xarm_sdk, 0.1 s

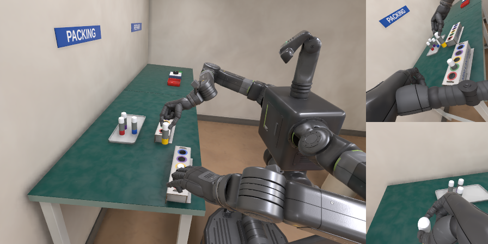R 532 9 977, 27 58 -77, 91 -42 0, 12, tips 16 28 124, 15 64 125, 6 45 63, -10 43 56, -22 42 51. L 421 360 967, 15 -19 -97, -63 74 -24, 76, tips 116 9 52, 23 -81 105, 4 -84 112, -13 -79 106, -32 -103 103. Base. Camera 479 712 1366, -2 -89 -46, -99 -3 10
right.set_servo_cartesian([531.9, 9.0, 976.8, 179.9, -39.7, 65.1])
right.set_gripper_position(106)
right.move_thumb(15.6, 27.6, 124.1)
right.move_index(15.1, 64.1, 125.2)
right.move_middle(6.5, 45.0, 62.6)
right.move_ring(-10.2, 42.6, 56.0)
right.move_little(-22.0, 41.8, 50.9)
left.set_servo_cartesian([420.8, 360.0, 966.6, -166.0, -0.3, -139.3])
left.set_gripper_position(677)
left.move_thumb(116.1, 9.1, 51.6)
left.move_index(23.5, -80.7, 105.1)
left.move_middle(4.2, -84.0, 111.6)
left.move_ring(-13.5, -78.7, 105.5)
left.move_little(-32.1, -103.3, 102.7)
base.move(0.0, 0.0, 0.0)

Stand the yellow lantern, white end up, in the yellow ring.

right.set_servo_cartesian([494.8, 57.7, 970.6, 180.2, -40.0, 70.6])
right.set_gripper_position(0)
right.move_thumb(17.5, 44.5, 119.1)
right.move_index(18.2, 48.1, 119.8)
right.move_middle(6.5, 45.4, 62.2)
right.move_ring(-10.8, 43.2, 56.0)
right.move_little(-21.6, 41.8, 51.0)
left.set_servo_cartesian([421.1, 359.9, 966.5, -166.0, -0.3, -139.3])
left.set_gripper_position(680)
left.move_thumb(116.1, 9.1, 51.7)
left.move_middle(4.3, -83.1, 111.7)
left.move_ring(-13.5, -78.6, 105.5)
left.move_little(-32.5, -103.8, 102.6)
base.move(-0.2, 0.1, 0.0)
